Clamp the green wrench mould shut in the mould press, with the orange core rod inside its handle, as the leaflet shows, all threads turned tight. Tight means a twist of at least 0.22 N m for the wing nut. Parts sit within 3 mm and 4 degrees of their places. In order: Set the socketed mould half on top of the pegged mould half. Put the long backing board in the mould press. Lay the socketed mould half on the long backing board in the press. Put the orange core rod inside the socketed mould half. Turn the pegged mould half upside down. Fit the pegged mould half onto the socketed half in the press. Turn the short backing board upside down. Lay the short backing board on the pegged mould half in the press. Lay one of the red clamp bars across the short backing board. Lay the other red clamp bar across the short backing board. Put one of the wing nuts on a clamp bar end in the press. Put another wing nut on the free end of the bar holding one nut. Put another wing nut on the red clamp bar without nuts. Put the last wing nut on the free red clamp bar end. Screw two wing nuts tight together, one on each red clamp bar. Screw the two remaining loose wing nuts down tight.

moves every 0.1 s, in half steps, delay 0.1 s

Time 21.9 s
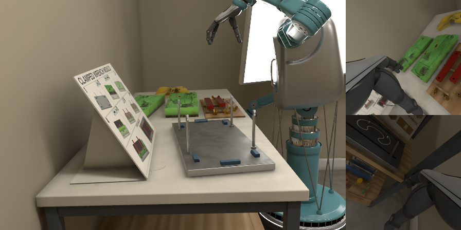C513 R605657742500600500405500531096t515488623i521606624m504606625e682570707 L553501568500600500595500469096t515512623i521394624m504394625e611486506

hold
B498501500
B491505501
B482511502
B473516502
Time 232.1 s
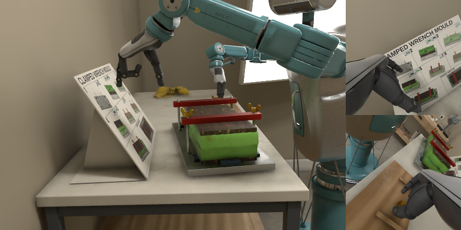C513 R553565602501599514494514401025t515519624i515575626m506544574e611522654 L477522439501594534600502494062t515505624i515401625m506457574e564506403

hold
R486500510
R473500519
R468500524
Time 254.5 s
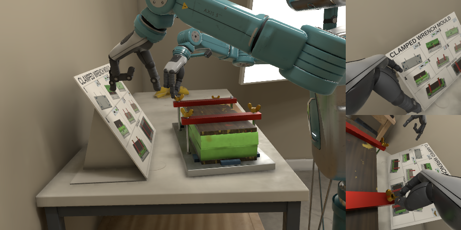C513 R497543512489599496442491419000t519540624i520553626m507545563e573516571 L475522422506594534598501479062t515505624i515401625m506457574e555508371

R496454499508500481500i504482492
R498470499506500487500
hold
Rt501518493
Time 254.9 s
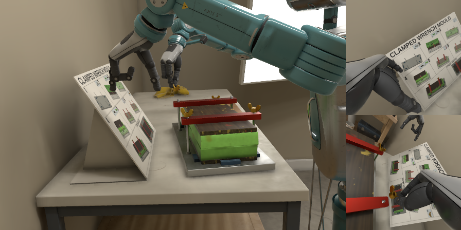C513 R497534512499600500442500419000t521540624i516552625m507545563e570508562 L475522422506594534598502479062t515505624i515401625m506457574e555508371

hold
hold
R501508502
R503520503t500518493e502504513
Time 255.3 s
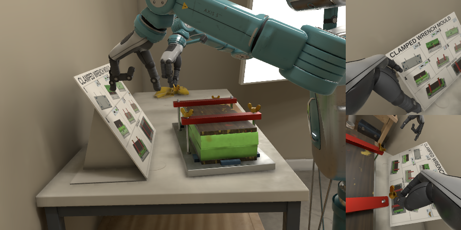C513 R497534512499600500441500419000t520540624i516552625m507545563e570507562 L475522422506594534598501479062t515505624i515401625m506457574e555508371

R505530506e503512518
R505532506
R501530504
R498524499
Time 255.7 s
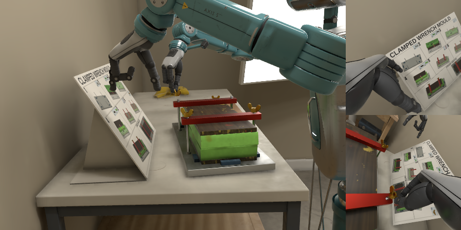C513 R498540513499600500441500419000t520540624i516553626m507545563e571510565 L475522422506594534598502479062t515505624i515401625m506457574e555508371

R500516500t499518493
R502510501
hold
hold
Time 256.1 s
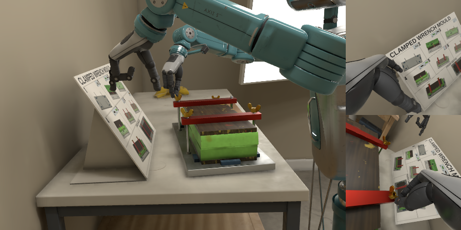C513 R498544513499600500441500419000t519540624i516553626m507545563e571513566 L475522422506594534598502479062t515505624i515401625m506457574e555508371

R499504502
R499508502501502498500
R501508502501510498500
R501508502500518500500
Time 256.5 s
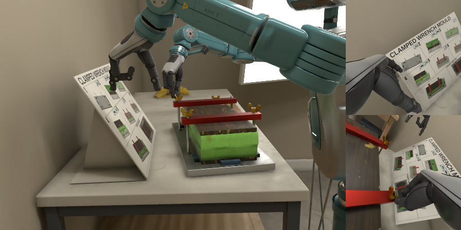C513 R498544513500600500441500419000t519540624i516553626m507545563e571513566 L475522422506594534598502479062t515505624i515401625m506457574e555508371

R503508505500526500500t499517493i504481491
R505508506500532500500
R505508506500536500500
R505506506501536498500
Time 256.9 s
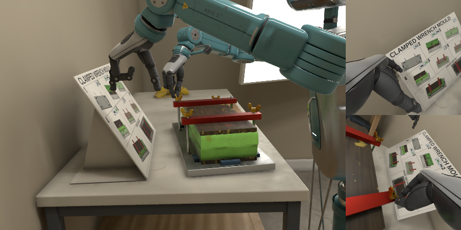C513 R499544513499600500428499431000t518540624i516553625m507545563e573513570 L475522422506594534598502479062t515505624i515401625m506457574e555508371

R505506506501536498500e508486515
R505508504500536500500
R505506504500530500500
R503506503501524498500t499513495i503485494
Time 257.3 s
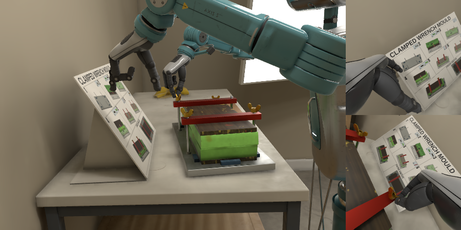C513 R500544514499600500412499452000t518540624i516553625m507545563e574510573 L475522422506594534598502479062t515505624i515401625m506457574e555508371

Rt500504498i501495498
Rt500499500i500501500
R501508502502502501500t500499500i499501500
Rt500498500i500502500
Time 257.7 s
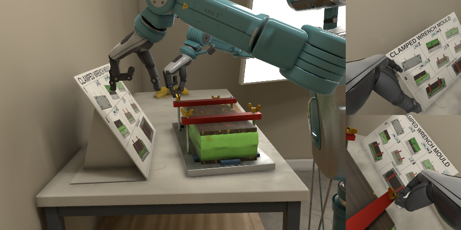C513 R500544514500600500408500462000t518539624i517554626m507545563e574509573 L475522422506594534598502479062t515505624i515401625m506457574e555508371

R500502500500500500500t500498500i500502500
Rt499494500i499506499m500500502
Rt498491500i498510499
Rt498493500i499508500m500499507
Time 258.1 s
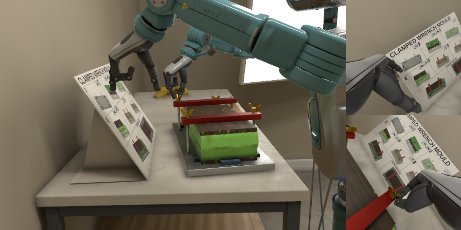C513 R500545515500600500407500463000t518536624i516557625m507545563e574509574 L475522422506594534598502479062t515505624i515401625m506457574e555508371

Rt498496500m500499504
R500494500m500499507
R500464500m499500505
R500438500m499500505
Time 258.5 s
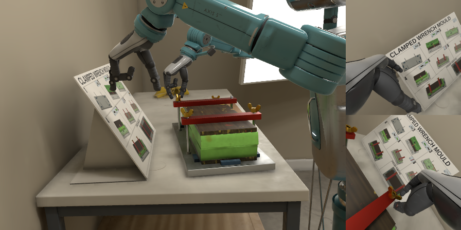C513 R500544515500600500407500462010t516529624i515565625m507544569e574509574 L475522422506594534598502479062t515505624i515401625m506457574e555508371

R501454498
R500484500
R500500500m500500501
hold
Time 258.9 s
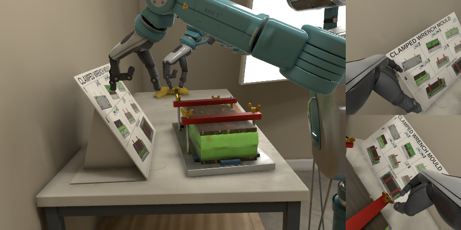C513 R500536514500600500407500462010t515529624i515565625m506543574e574505572 L475522422506594534598502479062t515505624i515401625m506457574e555508371

R501500502
R507500517500508500500
R515500538500516500500
R524506564500526500500e526494552
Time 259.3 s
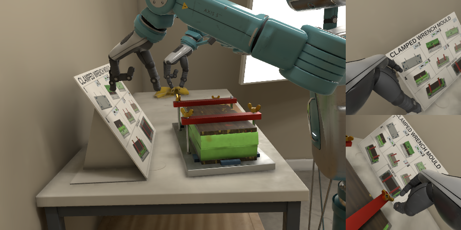C513 R501536517499600500406500466010t515529624i515565625m506543574e575505573 L475522422506594534598501479062t515505624i515401625m506457574e555508371

R532514581500534500500e538494566
R535518590500538500500
R537520591501538498500
R537520591501538498500
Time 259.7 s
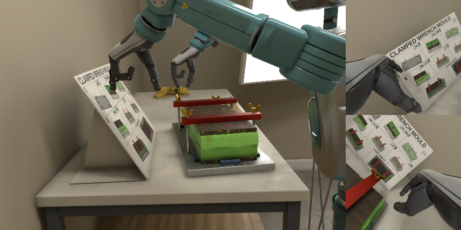C513 R508539534499600500400499491010t515529624i515565625m506543574e582504586 L475522422506594534598502479062t515505624i515401625m506457574e555508371

R535520590500538500500
R535520590500538500500
R535520590501538498500e545504543
R535518590501538498500e546502539
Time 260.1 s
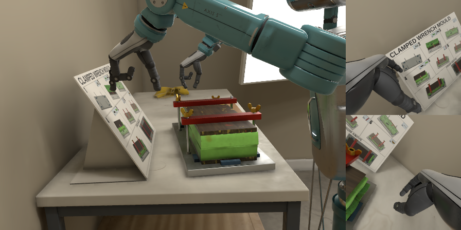C513 R516543554499600500402499519010t515529624i515565625m506543574e592507598 L475522422506594534598501479062t515505624i515401625m506457574e555508371

R537518591500538500500e547506537
R538520589500538500500e550508536
R536520588501538498500
R535518590501538498500
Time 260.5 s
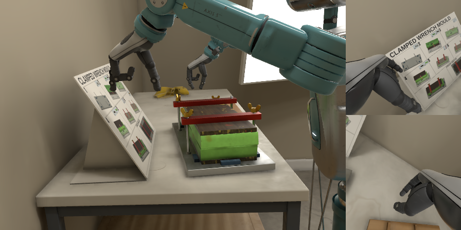C513 R524547574499600500411499547010t515529624i515565625m506543574e602508607 L475522422506594534598502479062t515505624i515401625m506457574e555508371

R535520590500538500500
R535518590500538500500
R537518591501538498500
R535518590501538498500e539502516
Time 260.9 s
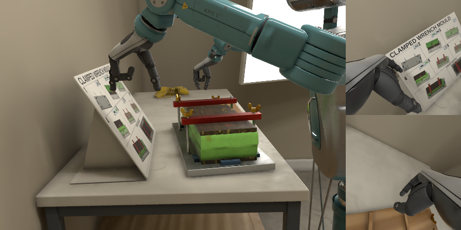C513 R532551593499600500428500570010t515529624i515565625m506543574e612511612 L475522422506594534598502479062t515505624i515401625m506457574e555508371

R535520590500538500500
R535518590502538501500
R537520591502538501500
R536520588500538500500
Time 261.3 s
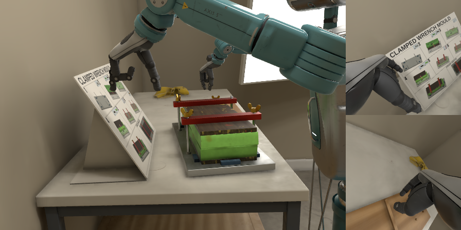C513 R540555613500600500451499587010t515529624i515565625m506543574e620513615 L475522422506594534598502479062t515505624i515401625m506457574e555508371

R535518590500538500500
R535518590500538500500e517502505
R537520591501536498500e513500504
R535518590502536501500e510504503
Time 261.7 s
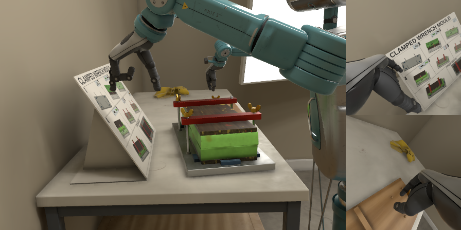C513 R547559633500600500478500597010t515529624i515565625m506543574e626514617 L475522422506594534598501479062t515505624i515401625m506457574e555508371

R536518588502538501500e504506501
R538520589502538501500e500506500
R536520588500536500500
R529514576500532500500
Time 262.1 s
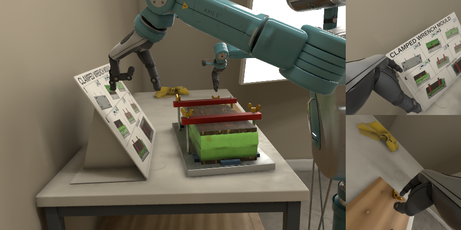C513 R556564652500600500506500600010t515529624i515565625m506543574e627515617 L475522422506594534598502479062t515505624i515401625m506457574e555508371

R522510557502524501500
R511506531502514501500
hold
hold
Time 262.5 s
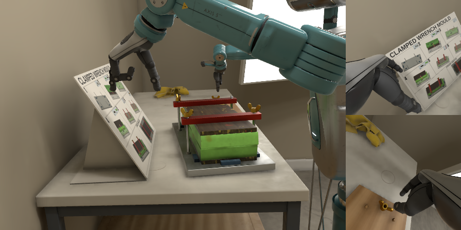C513 R559565662499600500521500598010t515529624i515565625m506543574e625517617 L475522422506594534598501479062t515505624i515401625m506457574e555508371

hold
hold
R501516484
R501530469501498498500
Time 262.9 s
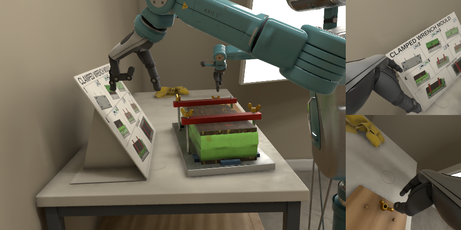C513 R559566662499600500521500598010t515529624i515565625m506543574e625517617 L475522422506594534598501479062t515505624i515401625m506457574e555508371

R501538475
R501538490
R501526498
hold
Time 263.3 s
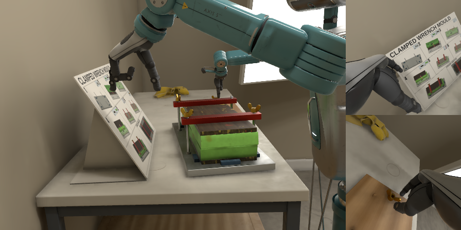C513 R560574658500600500520499598010t515529624i515565625m506543574e626519617 L475522422506594534598501479062t515505624i515401625m506457574e555508371

hold
Rt500502500i500497500
Rt500504500i500495500
Ri500495500
Rt499504500i500495500
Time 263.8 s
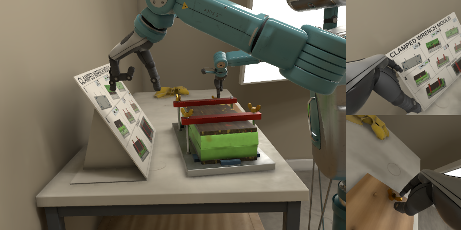C513 R560574658500600500520500598008t516531624i516563626m506543574e626520617 L475522422506594534598502479062t515505624i515401625m506457574e555508371

Rt500504500i501495500
Ri501495500
Rt500504500i501494500
Rt500504500i500495500
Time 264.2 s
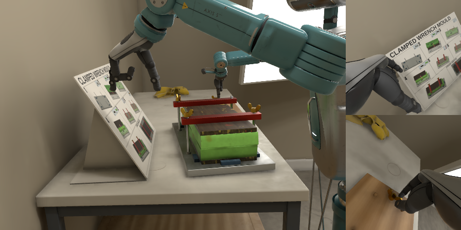C513 R560574658500600500520500598000t515535624i516557626m506543574e626520617 L475522422506594534598501479062t515505624i515401625m506457574e555508371

Rt500504500i500495499
Rt499500500i500497499
Rt501507498i502491497m500500499
Rt502514495i503485494m500500497
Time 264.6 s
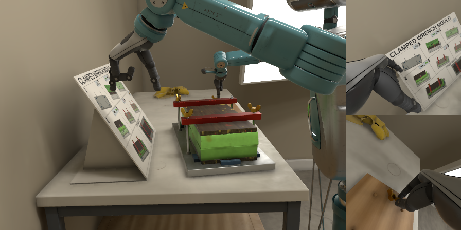C513 R560574658500600500520500598000t515537625i516553626m506543574e626520617 L475522422506594534598502479062t515505624i515401625m506457574e555508371

R500498500t502520492i503480491
R500488500m500500497
R498474499i502481491m500500497
R499464498t503518493m500500497
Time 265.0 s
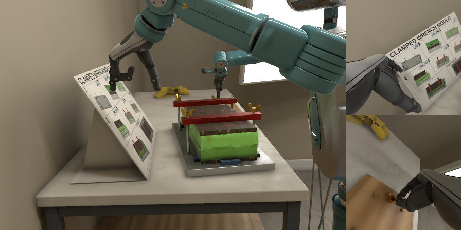C513 R560573658500600500520500598000t514539624i519551626m506544571e626519617 L475522422506594534598501479062t515505624i515401625m506457574e555508371

R499460489500496500500t505517493m500500497
R497468468500482500500t506518493m500500497e522484505
R494478446500470500500e527486506
R493484435500466500500m500500497
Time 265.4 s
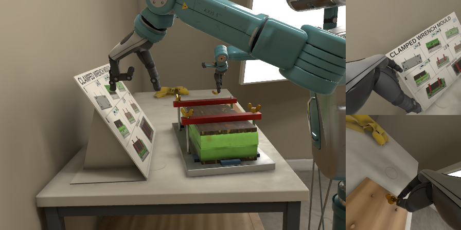C513 R559565654500600501514499599000t513539624i517551625m506544567e628517618 L475522422506594534598501479062t515505624i515401625m506457574e555508371

R493486433498464499500
R493484433498462499500i504481492m500500497
R493484433498462499500
R493486435498464499500
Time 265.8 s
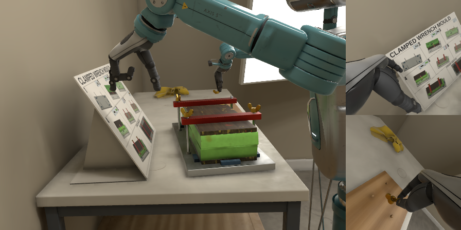C513 R558562640500600501487499599000t513539624i517552625m506544564e635516619 L475522422506594534598501479062t515505624i515401625m506457574e555508371

R493486435500464500500t506519493m500501499
R491486433500464500500
R493486433498464499500
R493486435498464499500e506490500
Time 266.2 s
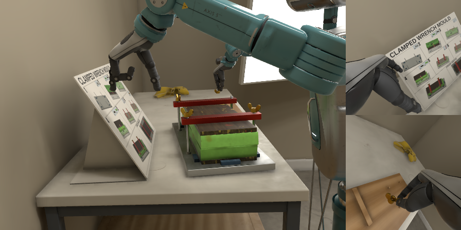C513 R556559626500600501461499592000t514539624i517551626m506544563e638515619 L475522422506594534598501479062t515505624i515401625m506457574e555508371

R493484435498464499500
R493484433498462499500
R491486433500462500500
R493486433500464500500
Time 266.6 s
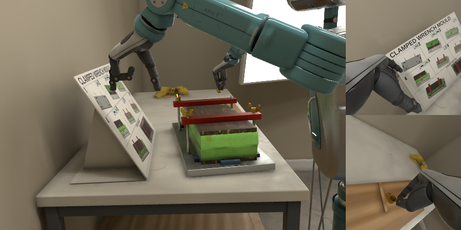C513 R554556611500600501437500578000t514539624i517552626m506545563e638514619 L475522422506594534598502479062t515505624i515401625m506457574e555508371

R493486433498464499500
R493486435498464499500
R491486434498464499500t507519493
R491484433500462500500e482486497
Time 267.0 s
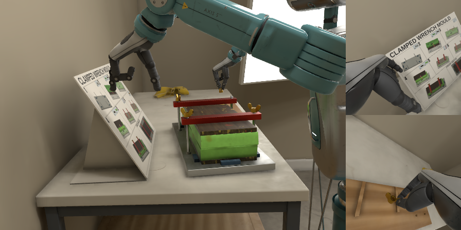C513 R553553597500600501418500558000t514539624i517552626m506545563e637513619 L475522422506594534598501479062t515505624i515401625m506457574e555508371

R493484433500462500500
R493484433498464499500
R493486433498464499500
R493486435500464500500
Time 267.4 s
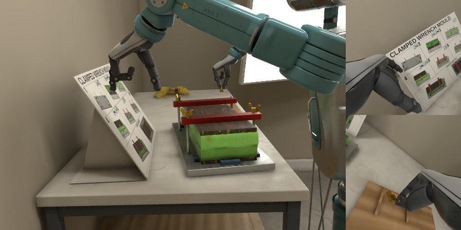C513 R551549582500600501406500533000t516539624i516552626m506545563e632511618 L475522422506594534598502479062t515505624i515401625m506457574e555508371

R493486435500464500500
R493486433498464499500
R493484433498462499500
R493486435498462499500
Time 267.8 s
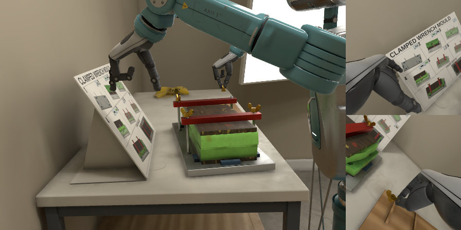C513 R550546568500600501400500506000t516539624i516552626m506545563e626510617 L475522422506594534598501479062t515505624i515401625m506457574e555508371

R491486434498464499500e464488489
R491486433500464500500
R493484433500464500500
R493484433498464499500
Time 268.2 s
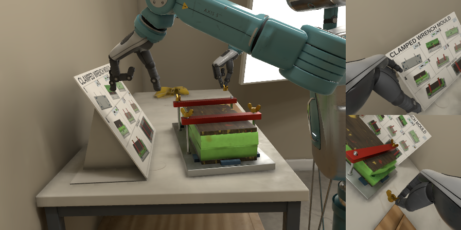C513 R548543553500600501402501478000t516539624i516552626m506545563e617508614 L475522422506594534598501479062t515505624i515401625m506457574e555508371

R493486435498464499500
R493486435500464500500
R493484433499464502500
R493484433499464502500e453490469
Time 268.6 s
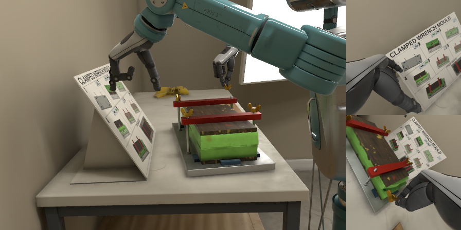C513 R546540539501600501412501453000t516539624i516552626m506545563e607506609 L475522422506594534598501479062t515505624i515401625m506457574e555508371

R493486435498462499500e454490467
R493486435498462499500e453490463
R493486435500464500500e453496463
R494488444500470500500
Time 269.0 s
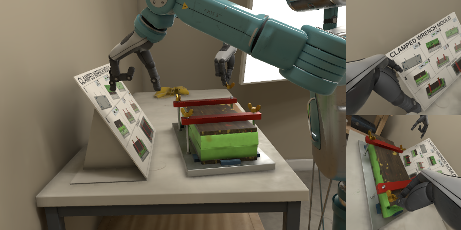C513 R545537525501600500429501430000t516539624i516552626m506545563e597504602 L475522422506594534598501479062t515505624i515401625m506457574e555508371

R495492456498478499500
R497496476498488499500
R500498494
hold
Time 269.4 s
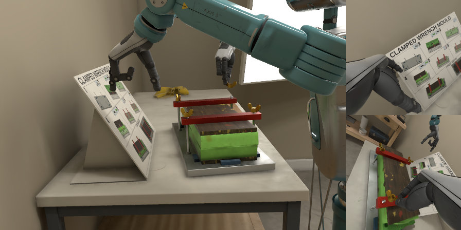C513 R544535515501600500442501419000t516539624i516552626m506545563e590504596 L475522422506594534598501479062t515505624i515401625m506457574e555508371

hold
R502510501
R502520499
R502528499t504519492i504482492
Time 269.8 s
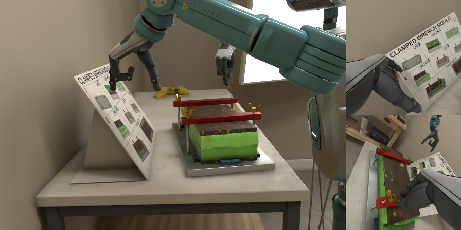C513 R544535515501600500442500419000t516539624i516552626m506545563e590505596 L475522422506594534598502479062t515505624i515401625m506457574e555508371

R502530499
R502526499
R500518500
R500512500
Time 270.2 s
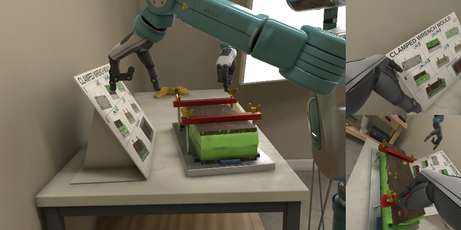C513 R544541515501600500442500419000t516539624i516552626m506545563e591508597 L475522422506594534598501479062t515505624i515401625m506457574e555508371

R500508500
hold
hold
hold
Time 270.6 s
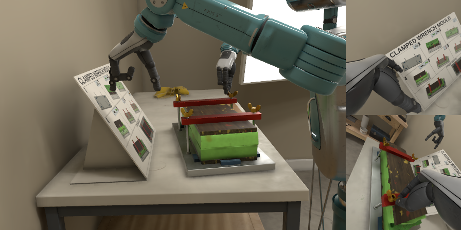C513 R544543515501600500442500419000t516539624i516552626m506545563e591509597 L475522422506594534598501479062t515505624i515401625m506457574e555508371

R500504500
R500508500
R501506502500508500500
R501502502500518500500
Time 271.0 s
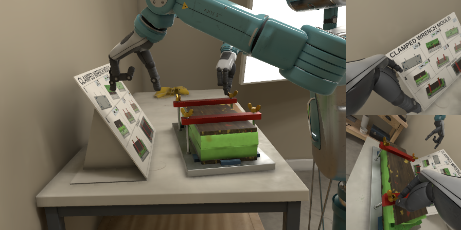C513 R544544515501600500441500419000t515539624i516552625m506545563e591510597 L475522422506594534598502479062t515505624i515401625m506457574e555508371

R501502502502528501500
R503502505502532501500e506480502
R503502505500534500500
R503502505500536500500
